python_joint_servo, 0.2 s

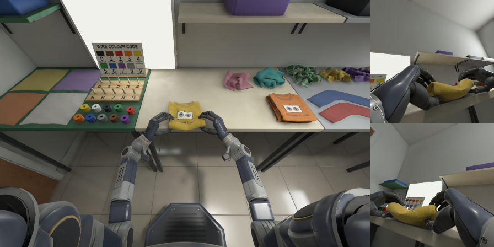R joints 66 9 -68 74 133 -53 -98, 525 -78 800, 51 82 -27, 47 0 88, 36, tips 15 22 124, 21 72 125, 4 74 125, -13 71 121, -27 73 109. L joints 8 3 -1 76 120 -58 -93, 519 70 799, 51 -82 -27, -47 0 -88, 37, tips 15 -21 124, 21 -73 125, 4 -74 125, -13 -71 122, -28 -73 109. Torso joints 470. Base. Head 0 52. Camera 107 0 1324, 61 0 -79, 0 -100 0
right.servo_j([1.159, 0.163, -1.185, 1.297, 2.327, -0.929, -1.709])
right.gripper.move(0.036)
right.move_thumb(0.015, 0.022, 0.124)
right.move_index(0.021, 0.072, 0.125)
right.move_middle(0.004, 0.074, 0.125)
right.move_ring(-0.013, 0.071, 0.121)
right.move_little(-0.027, 0.073, 0.109)
left.servo_j([0.148, 0.048, -0.021, 1.323, 2.099, -1.018, -1.620])
left.gripper.move(0.037)
left.move_thumb(0.015, -0.021, 0.124)
left.move_index(0.021, -0.073, 0.125)
left.move_middle(0.004, -0.074, 0.125)
left.move_ring(-0.013, -0.071, 0.122)
left.move_little(-0.028, -0.073, 0.109)
torso.move(0.470)
base.move(0.000, 0.000, 0.000)
head.move(0.002, 0.909)

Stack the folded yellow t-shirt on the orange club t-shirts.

right.servo_j([1.160, 0.159, -1.183, 1.290, 2.326, -0.939, -1.715])
right.gripper.move(0.029)
right.move_thumb(0.015, 0.024, 0.124)
right.move_index(0.021, 0.067, 0.125)
right.move_middle(0.004, 0.069, 0.125)
right.move_ring(-0.013, 0.069, 0.121)
right.move_little(-0.027, 0.071, 0.110)
left.servo_j([0.148, 0.045, -0.020, 1.321, 2.101, -1.021, -1.626])
left.gripper.move(0.029)
left.move_thumb(0.015, -0.025, 0.124)
left.move_index(0.021, -0.069, 0.126)
left.move_middle(0.004, -0.069, 0.125)
left.move_ring(-0.013, -0.068, 0.122)
left.move_little(-0.028, -0.071, 0.109)
